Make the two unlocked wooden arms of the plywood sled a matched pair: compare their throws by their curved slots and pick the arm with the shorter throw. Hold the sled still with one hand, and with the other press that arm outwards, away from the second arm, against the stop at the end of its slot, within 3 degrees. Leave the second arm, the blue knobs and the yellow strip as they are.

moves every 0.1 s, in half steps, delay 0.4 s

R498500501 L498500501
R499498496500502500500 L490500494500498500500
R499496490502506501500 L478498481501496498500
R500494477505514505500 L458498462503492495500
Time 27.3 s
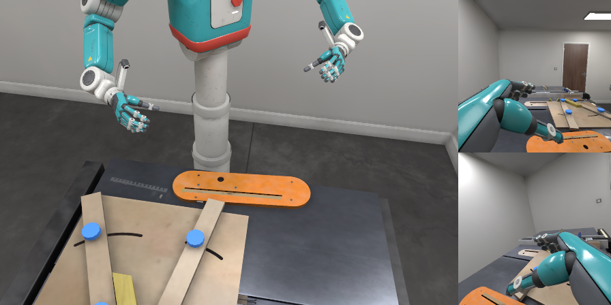C546 R461614393595528483491471405064t510492581i514569582m503570583r492570580l481569568e426584459 L550606425419540457475543587063t510508581i514431582m503430583r492430580l481431568e562582501

R500492463507522509500 L436498441505488495500
R502490454509526510500 L422498428504484493500
R503490451509526510500 L419498425504484493500
R504490453509526510500 L421496424506484492500
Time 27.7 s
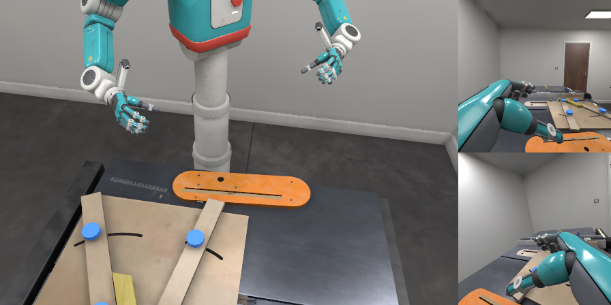C546 R461614391594529480488473405064t510492581i514569582m503570583r492570580l481569568e426584459 L548606422420541456474543587063t510508581i514431582m503430583r492430580l481431568e562583501

R502490454509528510500 L423496424506484492500
R502490454508528508500 L422498426506482492500
R502488454508528508500 L420500429506482492500
R502488454509526510500 L420500429506484492500
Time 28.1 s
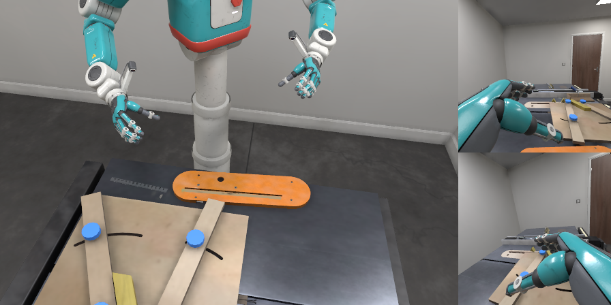C546 R462612381587537466473477406064t510492581i514569582m503570583r492570580l481569568e426584457 L532606407427546449467541585063t510508581i514431582m503430583r492430580l481431568e561587492

R502490456509526510500 L422500428506484492500e446508403
R504490455509528510500 L422498426506484492500e433504407
R504490455509528510500 L422496428504484493500e418500415
R503490458509526510500e505510445 L426498433504484493500e413494425
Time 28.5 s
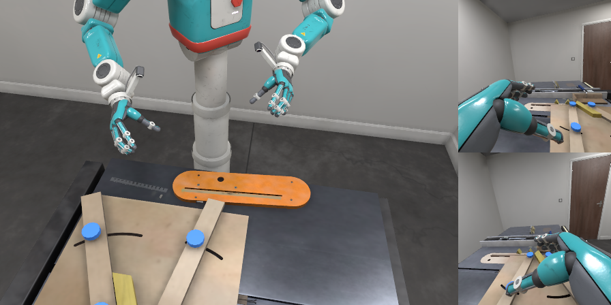C546 R462610371576545453457481412064t510492581i514569582m503570583r492570580l481569568e424586452 L516605391436552443459540582063t510508581i514431582m503430583r492430580l481431568e560588472

R504492462508522508500e508510448 L433498440504486493500e417482432
R503494472505516505500e509508458 L447496452503490495500e433476446
R503496482503508503500 L467496470e453480465
R502496493 L484498488
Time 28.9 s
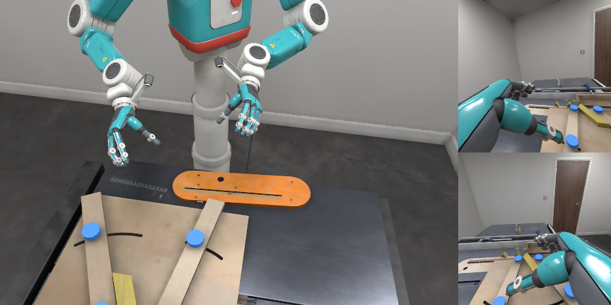C546 R463609360562553443442483421064t510492581i514569582m503570583r492570580l481569568e424588442 L500606375446558439452539579063t510508581i514431582m503430583r492430580l481431568e546589453

L494498500
hold
L501498504
hold
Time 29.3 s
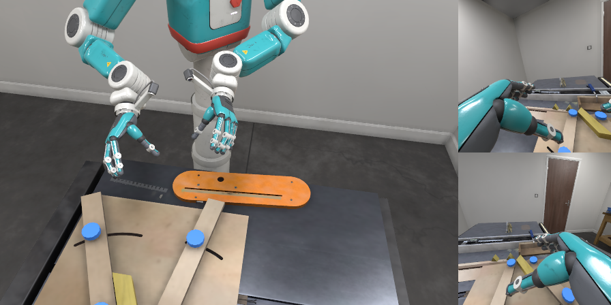C546 R463608354555558439435484426064t510492581i514569582m503570583r492570580l481569568e426589434 L490606365452560437448539576063t510508581i514431582m503430583r492430580l481431568e533586442

hold
R501498502
R501498504 L502498506
R502498506 L502496508
hold
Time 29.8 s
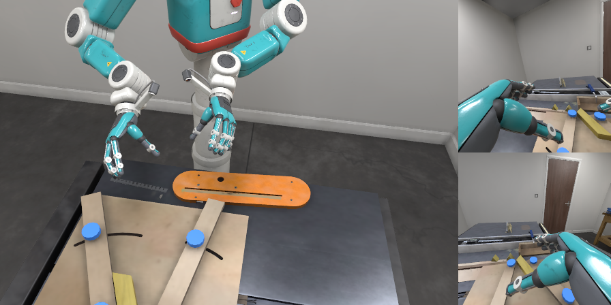C546 R463608354555558439435483426064t510492581i514569582m503570583r492570580l481569568e426589433 L490606365452560437448539576063t510508581i514431582m503430583r492430580l481431568e531585442

hold
R499498504
hold
L499500504
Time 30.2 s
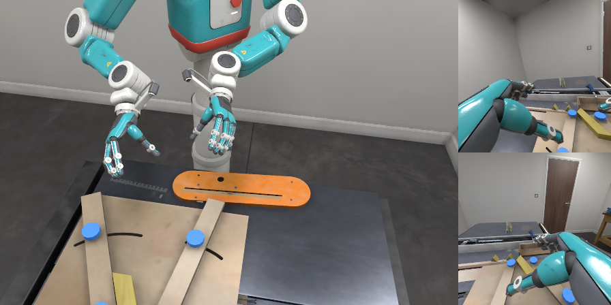C546 R463608354555558439435484426064t510492581i514569582m503570583r492570580l481569568e426589433 L490605365452560437448539576063t510508581i514431582m503430583r492430580l481431568e532585442

R501504504e514520506 L499506504e498506499
R501514504e527540513 L501514504e498516499
R501526504e529552515 L501526504e499528498
R501538504e528558511 L501536504e497538497
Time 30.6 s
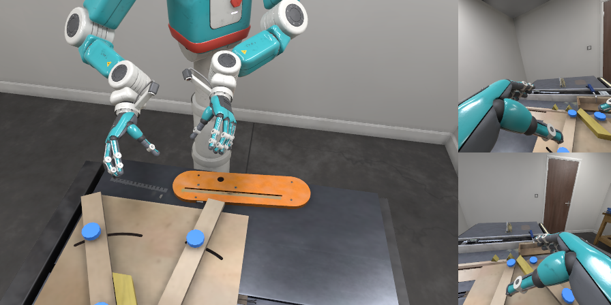C546 R463608354555558439435484426064t510492581i514569582m503570583r492570580l481569568e425589433 L490605365452560437448539576063t510508581i514431582m503430583r492430580l481431568e532585442

R501548502e530564510 L501546504e496544499
R501552504e530562510 L501552504e494546500
R501550504e525558508 L501550504e494544500
R501544504e520552505 L501546504e497542497
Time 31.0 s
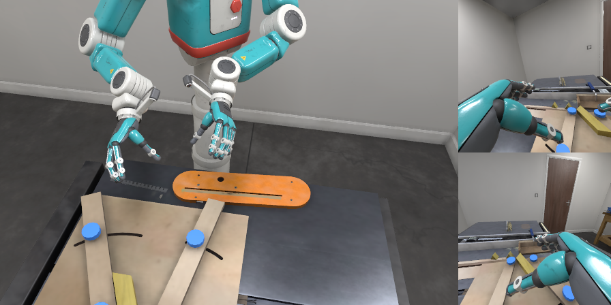C546 R463612354555558439435483426064t510492581i514569582m503570583r492570580l481569568e430596436 L490610365452560437448539576063t510508581i514431582m503430583r492430580l481431568e532589442

R499538502e513550503 L501538504e499540496
R499538504e513548501 L501538504e499542496
R501542504e513548501 L501542504e498542499
R501540504e513548501 L501540504e498542499
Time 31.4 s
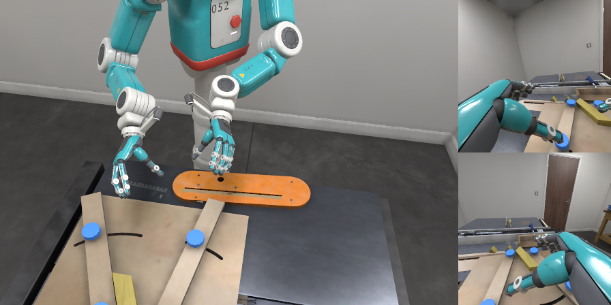C546 R463623354555558439435484426064t510492581i514569582m503570583r492570580l481569568e435608439 L490621365451560437448539576063t510508581i514431582m503430583r492430580l481431568e531598442

R501538502e510546499 L499536504e499540496
R501538502e510546499 L501538504e499540496
R501538504e510546499 L501540502e499540496
R501540504e513548501 L501540504e499542496
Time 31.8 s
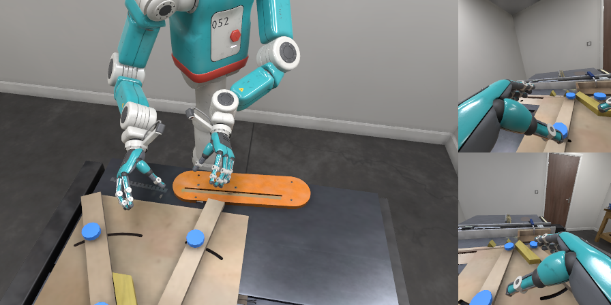C546 R463632354555558439435484426064t510492581i514569582m503570583r492570580l481569568e438619440 L490630365452560437448539576063t510508581i514431582m503430583r492430580l481431568e531607442

R501540504e513548501 L499540504e499542498
R501540502e512546499 L501538504e499542498
R499540502e512546499 L501540504e499542496
R499540504e512546499 L501540504e499542496
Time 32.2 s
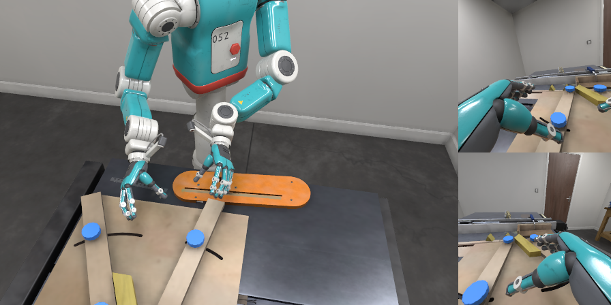C546 R463640354555558439435483426064t510492581i514569582m503570583r492570580l481569568e441628441 L490638365452560437448539576063t510508581i514431582m503430583r492430580l481431568e531616442

R501540504e515548500 L501540502e499542496
R501540502e516548500 L501538502e499542496
R501534502e514548498 L499534504e503540495
R501524504e512544497 L499524504e505536495
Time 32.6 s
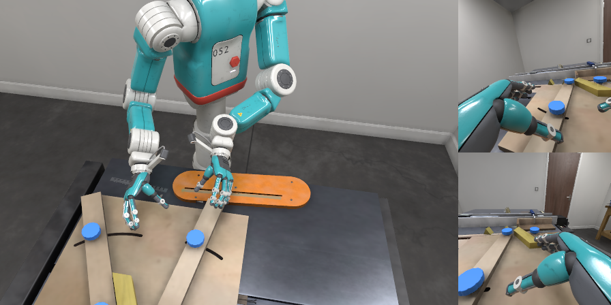C546 R463649354555558439435483426064t510492581i514569582m503570583r492570580l481569568e443638441 L490647365452560437448539576063t510508581i514431582m503430583r492430580l481431568e532625442

R501512504e514530498 L501512504e503522495
hold
hold
hold
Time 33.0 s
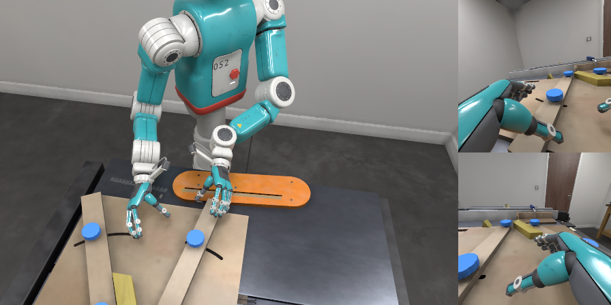C546 R463657354555558439435483426064t510492581i514569582m503570583r492570580l481569568e446647442 L490654365452560437448539576063t510508581i514431582m503430583r492430580l481431568e532634441

hold
R501502502
R502510501
R504520501
R504524501
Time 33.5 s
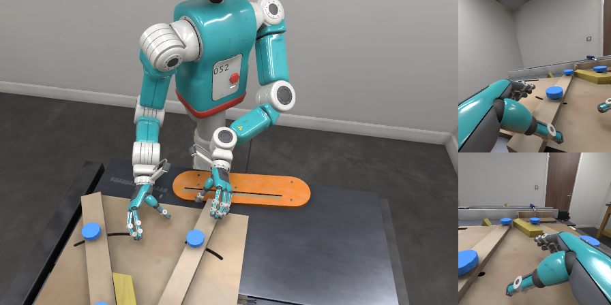C546 R463658354555558439435483426064t510492581i514569582m503570583r492570580l481569568e448651442 L490655365452560437448539576063t510508581i514431582m503430583r492430580l481431568e533637441

R502522501
R501516502
R501512502
R501512502
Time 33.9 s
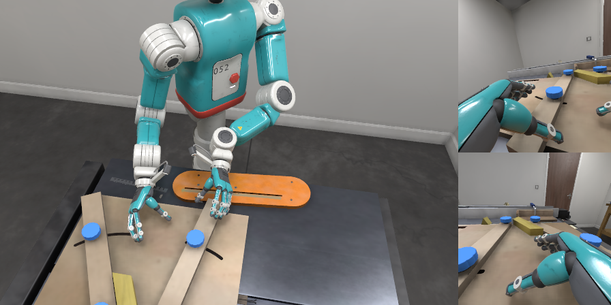C546 R463660354555558439435484426064t510492581i514569582m503570583r492570580l481569568e449651442 L490655365452560437448539576063t510508581i514431582m503430583r492430580l481431568e533637441

R500510500500502500500t496500500
Rt494500500l497499501 L500500500
Rt492500500r496498501
Rt490501500l496498501
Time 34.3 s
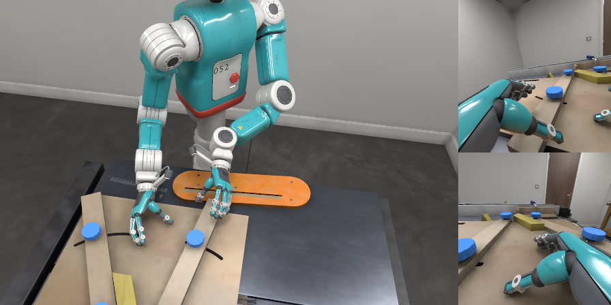C546 R464663354555557439435483426064t513492581i514569582m503570583r493571580l483569567e450652442 L490655366452560437448539576063t510508581i514431582m503430583r492430580l481431568e533637441

Rt489501500l495498502
Rt488501500r496497501
R501510502l494498502 L500506500
Rt487502499r496497501l494497502 L501518496
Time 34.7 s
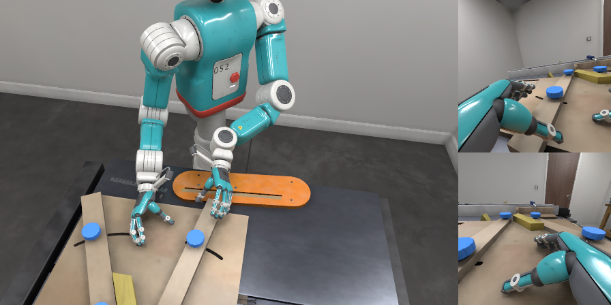C546 R464664354554557438435482426064t515491581i514569582m503570583r494572580l484570566e450652442 L490655365452560437448539576063t510508581i514431582m503430583r492430580l481431568e533637441

Rr496496501 L501524496
Rt485502499r495496502 L503520497
Rt484502499r495495502 L508512498
Rt483503499l494495503 L512504497
Rt482503498r495494502l494495503 L515502496500498500500
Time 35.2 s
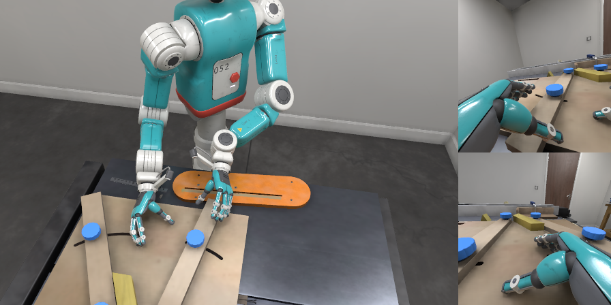C546 R464664354554557438435482426064t515492581i514569582m503570583r494572580l484570566e450652442 L491658365451560437448539576063t510508581i514431582m503430583r492430580l481431568e532637441

Rt481503498r494494502l493495503 L517500495500496500500
R498510501t481503498 L524500496500494500500
Rt480503498r494493501l493494503 L531500493500494500500t497498500
L539500489498492501500
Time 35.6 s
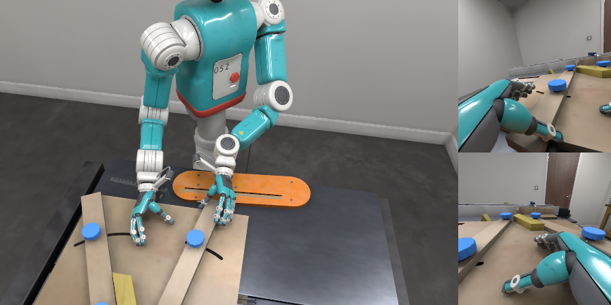C546 R464663354554557438435482426064t515492581i514569582m503570583r493572580l483570566e450652442 L493660364451560436448539576063t511508581i514431582m503430583r492430580l481431568e531637441

R501510502l494494503 L544500488498490501500e518492497
R501510502t482503498l494494503 L546500487498490501500t496498501e521486492
Rt482503497l493494503 L546498485498490501500t495498501e518486491
Rt482503497 L545500483498490501500e510490493
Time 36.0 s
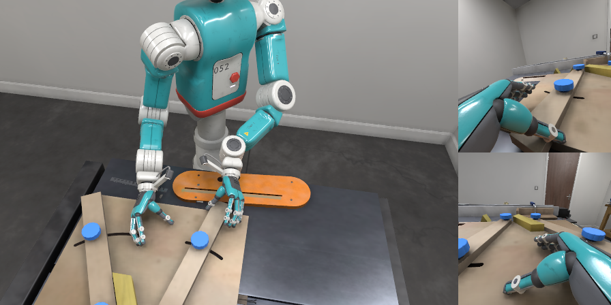C546 R464663354554557438435482426064t513492581i514569582m503570583r492571580l482569567e450652442 L498660363454560435445539574063t512509581i514431582m503430583r492430580l481431568e533637442

R499510502 L541500482498492501500t495497500
Rt482503497 L533498485498492501500t495497500
Rt482503497l493494502 L524500489498494501500
Rl494493503 L518500491498496501500t496497501
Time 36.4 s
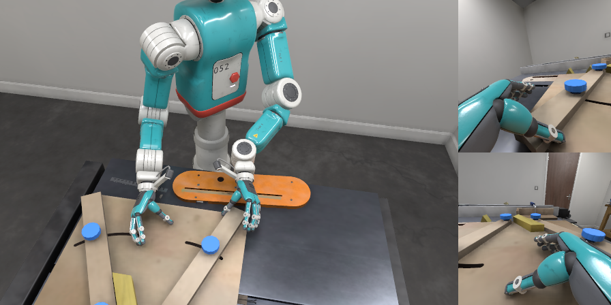C546 R464663354554557438435482426064t511492581i514569582m503570583r491570580l481569567e450652442 L508660359459559431439539569063t512509581i514431582m503430583r492430580l481431568e537635441

R501510502r498496502 L512500492500496500500
Rt484502497l494493503 L509500495
Rt485502497l494492503 L508500498
Rl494491503 L506498498
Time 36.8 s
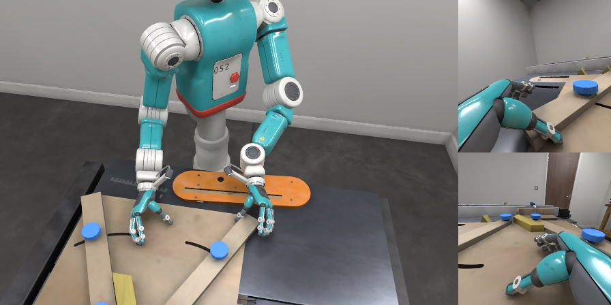C546 R464663354554557438435482426064t510492581i514569582m503570583r490569580l481568568e450652442 L514660356462558428436540566063t509508581i514431582m503430583r492430580l481431568e537634440

R501510502r499497500l494491503 Lt496496501
Rt487502498r499498500l494491503 L504500499t496495501
Rt488502498l493491503 Lt496494502
Rt489501498r499500500l492492502 Lt496493502
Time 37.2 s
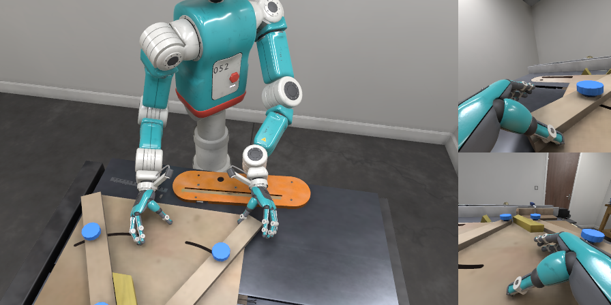C546 R464662354554557438435482426064t509493581i514569582m503570583r490569581l481566569e450652442 L516660355463558427435539565063t510510581i514431582m503430583r492430580l481431568e537634439

Rt490501498l493493502 L501498502498500501500t495492502
Rr500501500l493491503 L497494505t495491502
R502506501t491501499l493493502 L495488505t495491502
R501490502501498498500t492501499r500501500 L497472505
R497466503t493501499r501501499l493493502e474492497 L498454507e531482498
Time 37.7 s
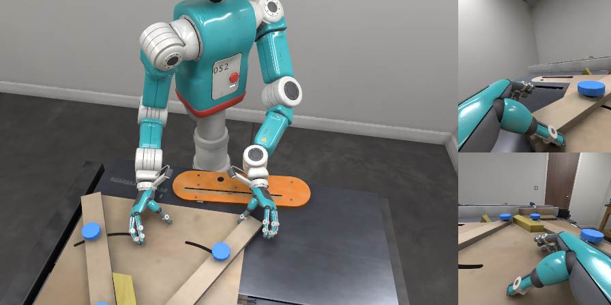C546 R463662354554557438435482426064t509492581i514569582m503570583r490568581l482564569e450652442 L516660355463558427435539565063t511511580i514431582m503430583r492430580l481431568e537633439

R487438512496492495500t497501499r501501499l496495501 L500434515t499494501e543474497
R477418523494484493500t505499501l502504499 L501422525t503502500e548472501
R465416537493478491500t507499501l504508498 L502420539t504505499e548476508
R455424548493478491500t506499501l503509497 L503426547t503506499e545480512
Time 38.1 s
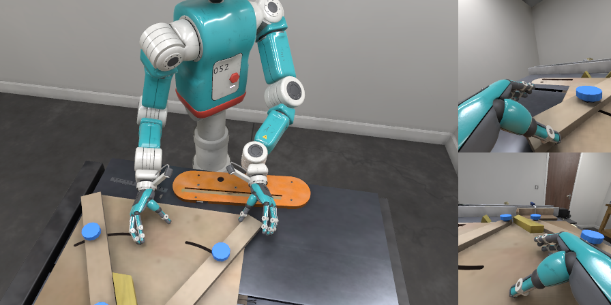C546 R463661354555558439435483426064t503493581i514569582m503570583r490569581l479560571e450652442 L516656356463557427434539564063t507505582i514431582m503430583r492430580l481431568e538634440

R448438554492478492500l502506497 L505438555e542484517
R445450557494478493500l502504498 L507450556
R452464551496484495500t501500500l502501499e440398546 L508466550
R461476540497490497500l501500500e464418535 L504478538500500500500
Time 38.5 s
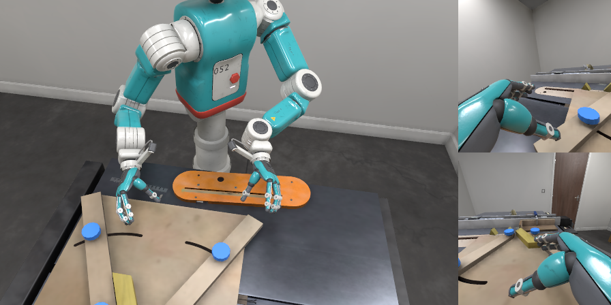C546 R458645359564553444443483419064t508493581i514569582m503570583r491570580l479564570e435645443 L516641361463557427434539564063t509505582i514431582m503430583r492430580l481431568e548628440

R477488523l500501500e484454517 L504490522
Re493482504
hold
hold
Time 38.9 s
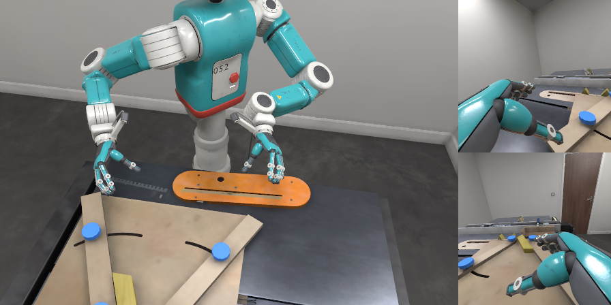C546 R448636369573548451454482413064t509493581i514569582m503570583r491570580l482568568e419625453 L517632371463557427435539564063t509508581i514431582m503430583r492430580l481431568e556626444

L499498504
hold
hold
hold
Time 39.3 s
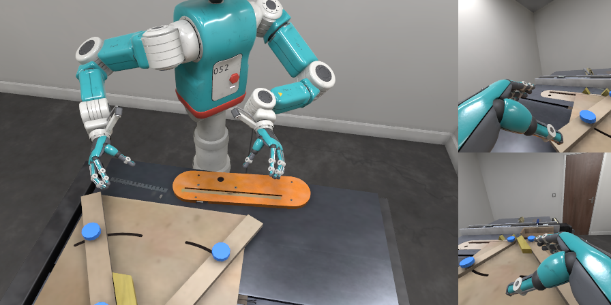C546 R446635371574547452455482413064t510493581i514569582m503570583r491570580l482568568e416619455 L518632372463558427434539564063t509508581i514431582m503430583r492430580l481431568e558626445

hold
hold
hold
hold
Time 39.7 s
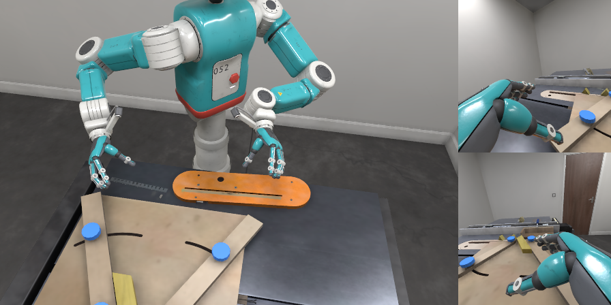C546 R446635371574547452455482413064t510493581i514569582m503570583r491570580l482568568e416619455 L517631372463558427435539564063t509508581i514431582m503430583r492430580l481431568e558626445

hold
hold
hold
hold
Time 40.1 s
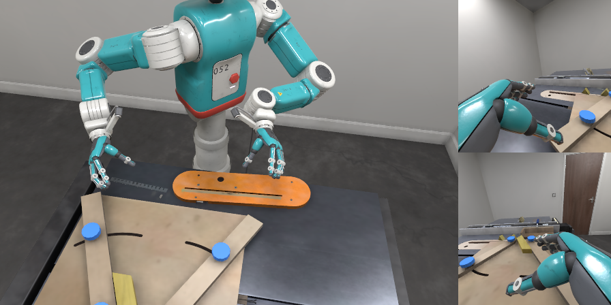C546 R446635371574547452455482413064t510493581i514569582m503570583r491570580l482568568e416619455 L517631372463558427435539564063t509508581i514431582m503430583r492430580l481431568e558626445

hold
hold
hold
hold
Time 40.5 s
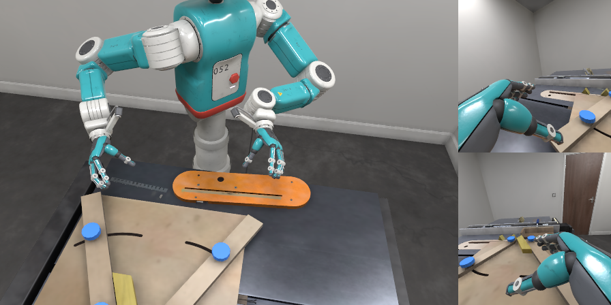C546 R446635371574547452455482413064t510493581i514569582m503570583r491570580l482568568e416619455 L517631372463558427435539564063t509508581i514431582m503430583r492430580l481431568e558626445

done
